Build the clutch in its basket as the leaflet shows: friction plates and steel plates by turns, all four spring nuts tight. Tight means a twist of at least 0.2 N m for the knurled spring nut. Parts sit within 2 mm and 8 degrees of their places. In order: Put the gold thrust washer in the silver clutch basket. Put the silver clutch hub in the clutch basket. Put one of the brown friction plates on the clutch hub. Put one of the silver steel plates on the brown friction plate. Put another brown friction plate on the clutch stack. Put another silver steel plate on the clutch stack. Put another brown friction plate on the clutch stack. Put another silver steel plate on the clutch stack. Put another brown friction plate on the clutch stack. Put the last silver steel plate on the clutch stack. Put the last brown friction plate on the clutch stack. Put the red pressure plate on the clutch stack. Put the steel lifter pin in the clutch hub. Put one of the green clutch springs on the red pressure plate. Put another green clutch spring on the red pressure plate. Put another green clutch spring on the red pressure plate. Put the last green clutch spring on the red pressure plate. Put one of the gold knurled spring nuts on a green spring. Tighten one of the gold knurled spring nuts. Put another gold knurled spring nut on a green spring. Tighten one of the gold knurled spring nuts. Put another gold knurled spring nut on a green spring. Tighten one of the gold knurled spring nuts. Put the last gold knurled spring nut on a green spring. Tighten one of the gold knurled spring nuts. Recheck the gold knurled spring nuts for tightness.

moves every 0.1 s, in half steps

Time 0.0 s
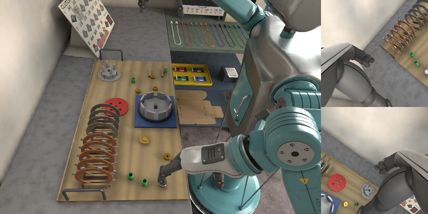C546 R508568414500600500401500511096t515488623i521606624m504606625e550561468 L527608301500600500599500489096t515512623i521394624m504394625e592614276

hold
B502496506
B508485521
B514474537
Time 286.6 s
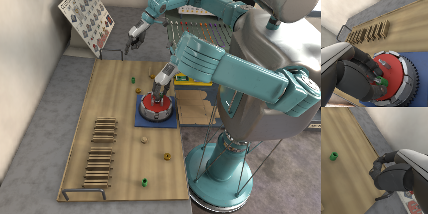C546 R484646484500600499411500454000t533578595i529610622m505540564e559601546 L514650413501600503567497574021t515472624i524435626m506435626e532575363

L502480499t500502500i500498500m501498500
L501464492t500505500i500495500m501495500
L498454478
L492458455m500497500
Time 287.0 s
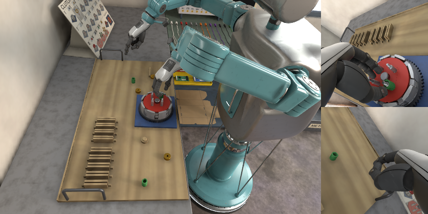C546 R484646484500600499411500454000t533578595i529610622m505540564e559601546 L514645411501600503567497574027t515474625i524432626m507432626e533571360

L490468431497500500500e516474431
L486482409e521480414
L485492399e526488405
L484498394
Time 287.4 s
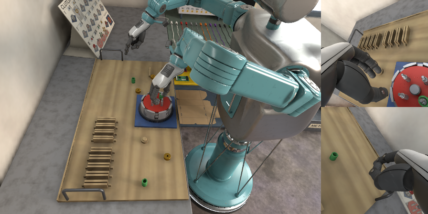C546 R484646484500600499411500454000t533578595i529610622m505540564e559600546 L512639392501600502567498574031t515476624i524430626m507430626e538567342

L484500394498500501500
L486500393
L486500393
L484502394497500500500e555512415
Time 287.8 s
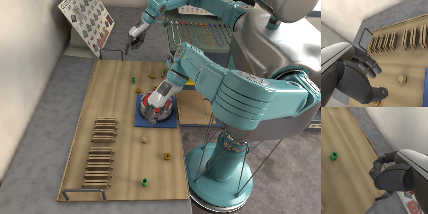C546 R484646484500600499411500454000t533578595i529610622m505540564e559601546 L509639369500600502567498574031t515476624i524430626m507430626e547570321

L484506394e558514422
L485516399e556526429
L486530403498498501500e551534439
L486544406e547538447
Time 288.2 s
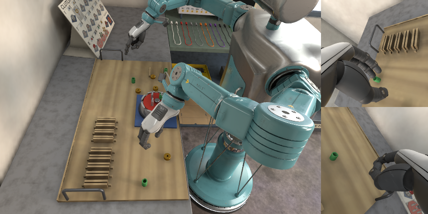C546 R485646484500600499411500454000t533578595i529610622m505540564e559601546 L505643347501600501567499574031t515476624i524430626m507430626e559575305

L487552410498500501500e544552452
L489556419e540554457
Re500504500 L490556431498500501500e533554468
L494544454e522542480
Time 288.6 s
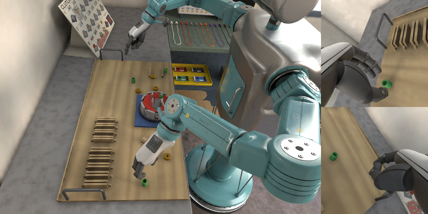C546 R484646484500600499411500454000t533578595i529610622m505540564e559601546 L503653331501600500567499574031t515476624i524430626m507430626e568586296

L498530476e509526492
L498514491e502510499
L499504498e498502501
Le500502500
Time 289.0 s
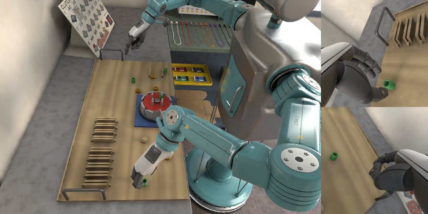C546 R485646484500600499411500454000t533578595i529610622m505540564e559601546 L503658327500600500567500574031t515476624i524430626m507430626e569589295

L500500500
hold
hold
hold
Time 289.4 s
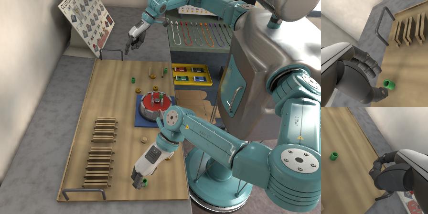C546 R484646484500600499411500454000t533578595i529610622m505540564e559600546 L503658326500600500567500574031t515476624i524430626m507430626e569589295

L498508501
L498516501
L497526503
L500532503
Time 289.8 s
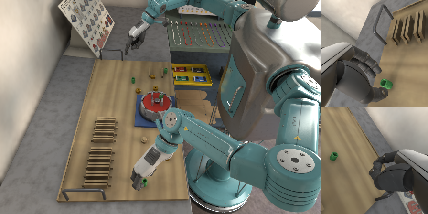C546 R484646484500600499411500454000t533578595i529610622m505540564e559600546 L502662327500600500567500574031t515476624i524430626m507430626e568590295

L500528503
L500518500
L500508500
hold
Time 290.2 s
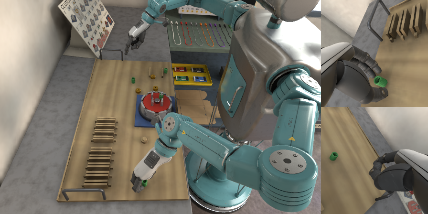C546 R484646484500600499411500454000t533578595i529610622m505540564e559600546 L502666327500600500567500574031t515476624i524430626m507430626e567592296

hold
Lt500496500i500505500m500503500
Lt500494500i500507500m500506500
Lt500494500i500507500
Lt500495500i500507500m500506500
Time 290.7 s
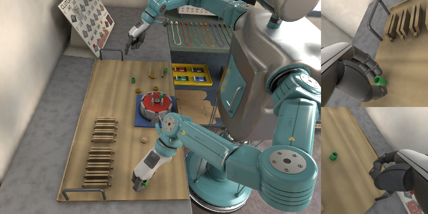C546 R484646484500600499411500454000t533578595i529610622m505540564e559600546 L502666327500600500567500574021t515471624i524436626m507435626e567592296

Lt500496500i500507500m500506500
Lt500496500i500507500m500506500
Lt500495500i500508499m500506500
Lt500499499i500504499m500501499
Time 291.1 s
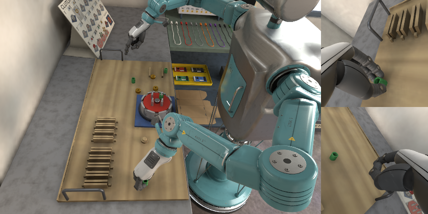C546 R484646484500600499411500454000t533578595i529610622m505540564e559600546 L502666327500600500567500574011t515468625i524444626m507441626e567592296

Lt501495498i499503498m500502498
Lt501493498
Lm500503499
Li499503499
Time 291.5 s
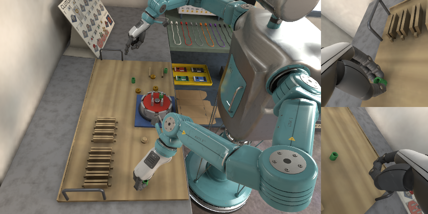C546 R484646484500600499411500454000t533578595i529610622m505540564e559600546 L502666327500600500567500574010t515467624i524444625m507441625e567592296

hold
hold
L498492501
L499480506
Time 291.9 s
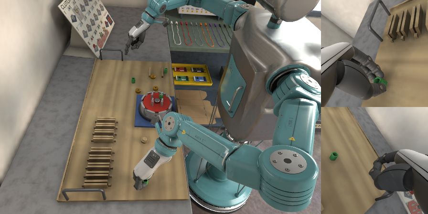C546 R484646484500600499411500454000t533578595i529610622m505540564e559600546 L502665327500600500567500574010t515467624i524444625m507441625e567592296

L503464520
L507452538
L509444559e474470518
L512442575e459462533
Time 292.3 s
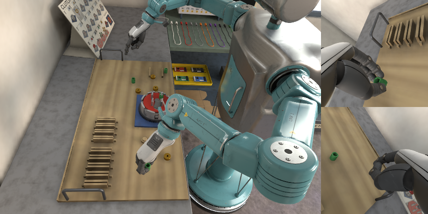C546 R484646484500600499411500454000t533578595i529610622m505540564e559601546 L504654337499600500567500574010t515467624i524444625m507441625e564588298

L512440582e454460539
L514440584e455458546
L515444586
L515448588
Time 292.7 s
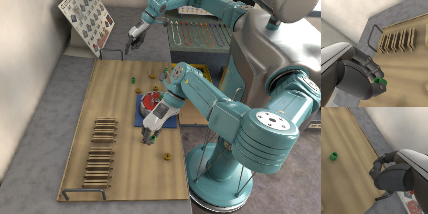C546 R484646484500600499411500454000t533578595i529610622m505540564e559601546 L507642355499600500567501574010t515467624i524444625m507441625e554579307

L514460591
L517474594
L516488600e452464584
L516498603e457460599
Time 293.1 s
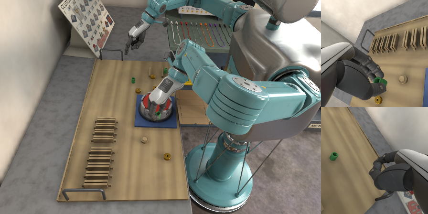C546 R484646484500600500411500454000t533578595i529610622m505540564e559601546 L510637376500600500567501574010t515467624i524444625m507441625e544573323

L516500603e462470600
L517502601e471474601
L516504593e482472596
L513508580e487486582
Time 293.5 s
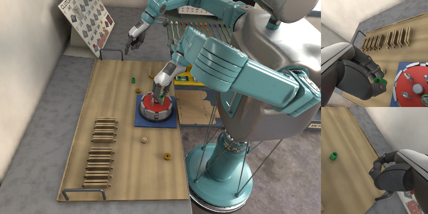C546 R484646484500600499411500454000t533578595i529610622m505540564e559601546 L514638397500600499567501574010t515467624i524444625m507441625e537566346

L510514554
L505514529
L502510512
hold
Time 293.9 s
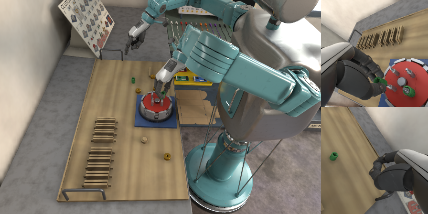C546 R484646484500600499411500454000t533578595i529610622m505540564e559601546 L515640403500600500567500574010t515467624i524444625m507441625e535567354

L500500500
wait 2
L500500500
L498502501
L498508501
L500514500500500497500
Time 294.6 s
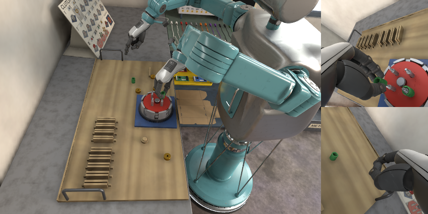C546 R484646484500600499411500454000t533578595i529610622m505540564e559601546 L514641403500600500567500574010t515467624i524444625m507441625e535568354

L500522500
L500528500500500500500
L500532500
L500532500
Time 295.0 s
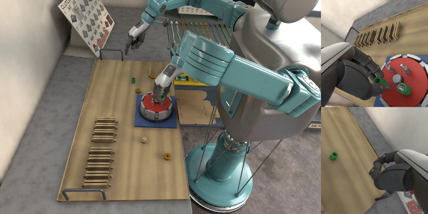C546 R484646484500600499411500454000t533578595i529610622m505540564e559601546 L514646403501600500567500574010t515467624i524444625m507441625e534571355

L500528500
L500520500t500495499i500502500
Lt500498500i500501500m500501500
L502504499t500501500i500499500m500499500
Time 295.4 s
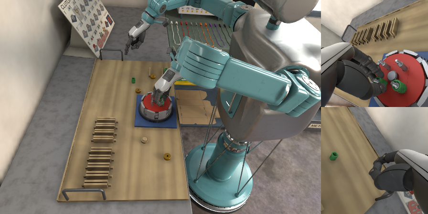C546 R484646484500600499411500454000t533578595i529610622m505540564e559601546 L514651403501600500567500574010t515468625i525444626m507441626e533574356

Lt500501500m500498500
L500500500t500502500i500498500m500498500
Lt500502500i500497500m500497500
Lt500504500i500496500m500496500
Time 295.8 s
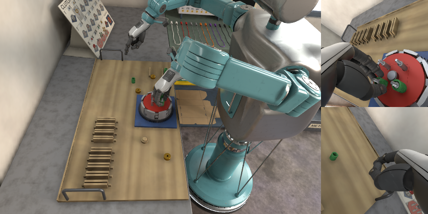C546 R484646484500600499411500454000t533578595i529610622m505540564e559601546 L515651403501600500567500574014t515470625i524442626m507439626e532574356

Lt500502500i500494500
hold
Lt500499500
Li499499500
hold
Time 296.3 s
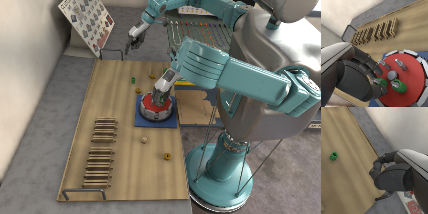C546 R484646484500600499411500454000t533578595i529610622m505540564e559601546 L515651403500600500567500574021t515471625i524436626m507435626e532574356

hold
Rt500498502i499500500m500500501
Rt499484516i498499501m500498512
Rt494458529i497498502m500510541
Rt487433528i496496503m500541557
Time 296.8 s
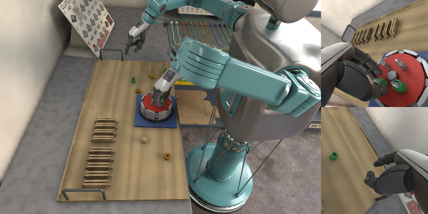C546 R484646484500600499411500454008t530552618i527609623m504541592e559601546 L515651403500600500567500574021t515471625i523436626m507435626e532574356

Rt486428513m502565545
Rt488450501m501556520
Rt493472495
Rm500511499
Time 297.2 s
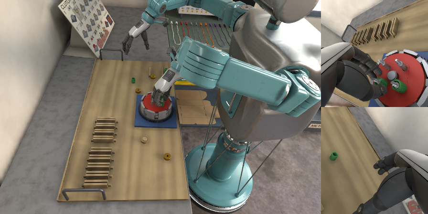C546 R484646484500600499411500454096t516490624i524606624m506604626e559601546 L515651403500600500567500574021t515471625i523436626m507435626e532574356

hold
hold
hold
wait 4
R499500486500496500500t500510502i500492501m500495500 L500490500
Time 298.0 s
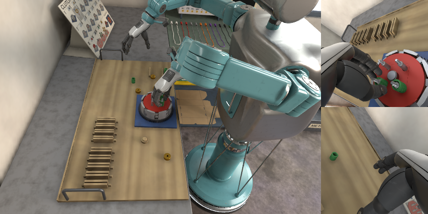C546 R484646484500600499411500454096t515488623i524605624m506606625e559601546 L515651403501600500567500574021t515471625i523436626m507435626e532574356

R498500468500490500500t500516502i500487501m500490500 L499480498
R496502444500482500500t500516501i500486500m500488500 L498464491500502500500
R495506424500474500500t500512500i500488500m500488500e455500467 L495454478500504500500e516468472
R494516410500470500500t500510500i500488500m500488500 L489458455500506500500e521468447
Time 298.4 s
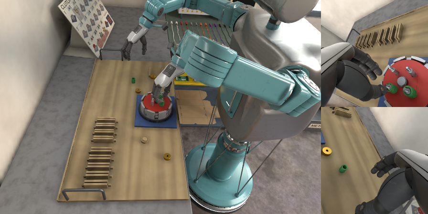C546 R484647471500600499420500441068t515506624i524588625m506592625e552601541 L514642400500600500569500573021t515471625i523436626m507435626e535569352

R493528408501470502500t500513500i500487500m500488500 L483470431500508500500e525478426
R494542420500474500500t500513500i500488500m500488500 L477482411500510500500
R496548434500480500500t500511500i500489500m500488500 L473492399500510500500
R499542457500488500500t500508500i500495500m500488500 L473498396500512500500
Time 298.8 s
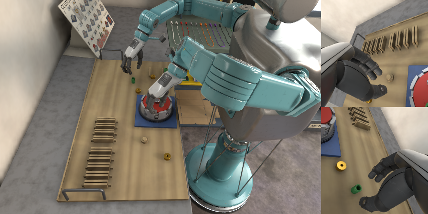C546 R483656455501600500431501427039t515520625i524573625m506576625e542605531 L509639380500600500574500568021t515471625i523436626m507435626e541567333

R500530477498492501500t500502500i500496500m500495500 L473500396500512500500
R499516493t500499500i499500500 L474500395500512500500e560512408
Rt500505498i499495499m500498499 L473500396498512501500
Rt500502500i500499500m500498500 L472498394498512501500
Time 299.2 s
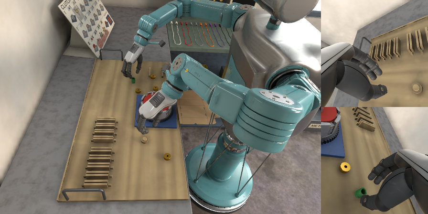C546 R482659453500600499433500426031t515524624i523569625m506572625e541607529 L503639358500600500580500560021t515471625i523436626m507435626e554570312

Rt500506499i500497500m500497500 L473500393500510500500
Rt501513497i500494499m500493498 L473500393500510500500
Rt500499500i500501500m500499500 L473500396498512501500
L473502399498512501500
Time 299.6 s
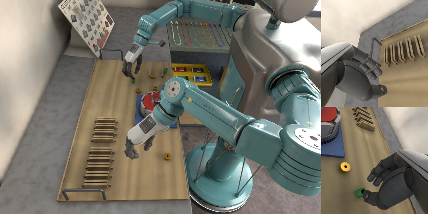C546 R482658453500600499433499426023t516529623i524567625m506568624e541607530 L497639335500600500585500553021t515471625i523436626m507435626e568578298

Rt499492502 L473508399498512501500
L476518404500510500500
L481526415500510500500
L484526439
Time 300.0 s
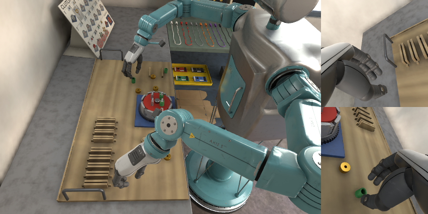C546 R482658453500600499433500426031t515524624i524570625m506569625e541607530 L492643316501600500588499547021t515471625i523436626m507435626e577585292

L490520462498504501500
R500500500 L495510484
L498504494
hold
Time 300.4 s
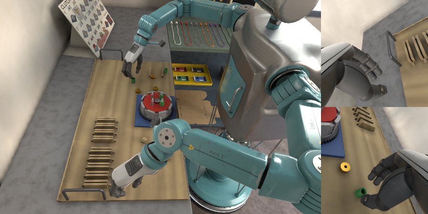C546 R482658453500600499433500426031t515524624i524570625m506569625e541607530 L491645312500600500589500546021t515471625i523436626m507435626e579587291

hold
R500508500 L501500502
R497516500503500500500
R497526500
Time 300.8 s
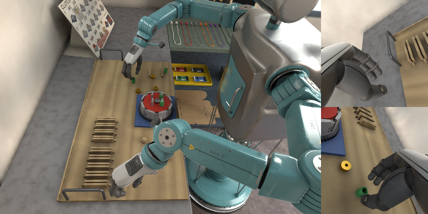C546 R482660453500600500433500426031t515524624i524570625m506569625e541608529 L491645312500600499589500546021t515471625i523436626m507435626e579587291

R500532500
R501528502
R500518500
hold
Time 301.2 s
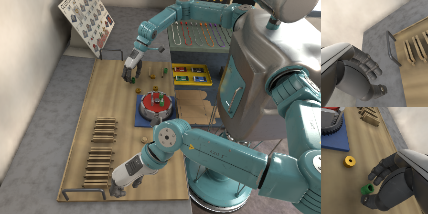C546 R482666453500600501433500426031t515524624i524570625m506569625e541611529 L491645312500600500589500546021t515471625i523436626m507435626e579587291

R500504500
hold
Rt500506500i500496500m500496500
hold
Rt500506500i500496500m500495500
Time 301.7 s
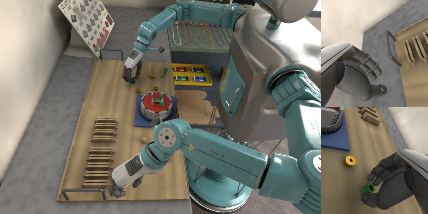C546 R482666453500600501433500426024t515528625i524567625m506567625e541611529 L491645312500600500589500546021t515471625i523436626m507435626e579587291

Rt500505500i500496500m500495500
Rt500504500i500496500m500496500
Rt500505500i500496500m500495500
Rt500505500i500496500m500495500
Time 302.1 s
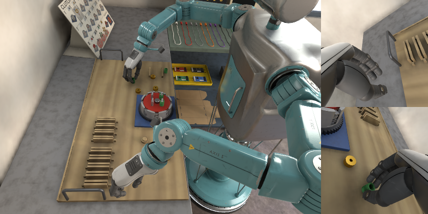C546 R482666453500600501433500426014t515533625i524562625m506561625e541611529 L491645312500600500589500546021t515471625i523436626m507435626e579587291

Rt500505500i500496500m500495500
Rt500501500i500500499m500499500
Rt500505498i500499499m500499499
Rt500506497m500498498
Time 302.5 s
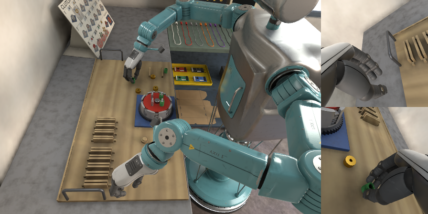C546 R482666453500600501433500426011t515534625i524561625m506559626e541611529 L491645312500600500589500546021t515471625i523436626m507435626e579587291

Rt500507498i499497500m500497499
hold
Rt500505499
hold
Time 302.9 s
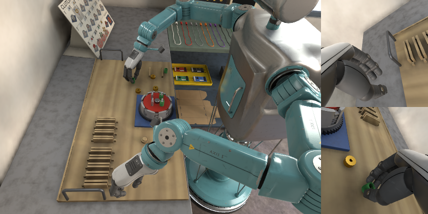C546 R482666453500600501433500426010t515535624i524561625m506559626e541611529 L491645312500600500589500546021t515471625i523436626m507435626e579587291

R500496500
R500488500
R504472492
R509456482
